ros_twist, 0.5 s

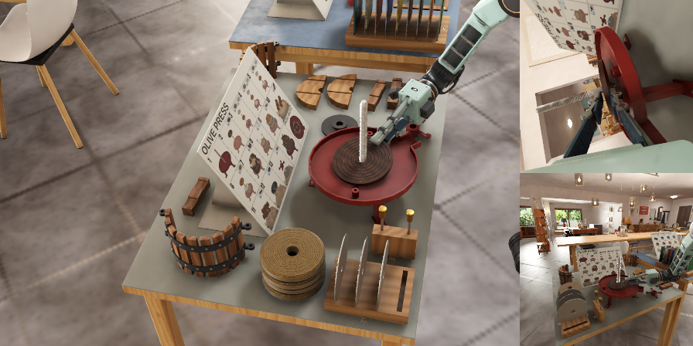R 578 -210 123, 71 67 -19, -14 -13 -98, 18. Base. Camera 825 1064 1274, 3 -72 -69, -99 4 -9

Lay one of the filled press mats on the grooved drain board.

twist: {linear: {x: -0.061, y: -0.055, z: 0.040}, angular: {x: 0.00, y: 0.00, z: 0.00}}
gripper: {position: 0.018}
cmd_vel: {linear: {x: 0.000, y: 0.000}, angular: {z: 0.000}}
